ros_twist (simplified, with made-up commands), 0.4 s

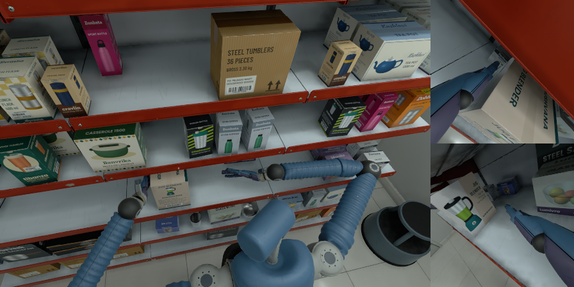R 481 36 96, -41 80 -43, 91 34 -25, 31, tips 62 120 83, 27 160 111, 4 172 117, -18 159 117. L 534 370 197, 40 -88 -27, -71 -48 51, 31, tips 62 -120 84, 27 -161 111, 4 -172 118, -18 -163 113. Camera -85 280 1182, 62 -15 -77, -20 -98 3

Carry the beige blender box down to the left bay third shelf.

right_twist: {linear: {x: 0.010, y: 0.001, z: -0.020}, angular: {x: 0.03, y: -0.04, z: 0.03}}
right_gripper: {position: 0.031}
right_thumb: {thumb_x: 0.000, thumb_y: 0.000, thumb_z: 0.000}
right_index: {index_x: 0.000, index_y: 0.000, index_z: 0.000}
right_middle: {middle_x: 0.000, middle_y: 0.000, middle_z: 0.000}
right_ring: {ring_x: 0.000, ring_y: 0.000, ring_z: 0.000}
left_twist: {linear: {x: 0.000, y: 0.000, z: 0.000}, angular: {x: 0.00, y: 0.00, z: 0.00}}
left_gripper: {position: 0.031}
left_thumb: {thumb_x: 0.000, thumb_y: 0.000, thumb_z: 0.000}
left_index: {index_x: 0.000, index_y: 0.000, index_z: 0.000}
left_middle: {middle_x: 0.000, middle_y: 0.000, middle_z: 0.000}
left_ring: {ring_x: 0.000, ring_y: 0.000, ring_z: 0.000}
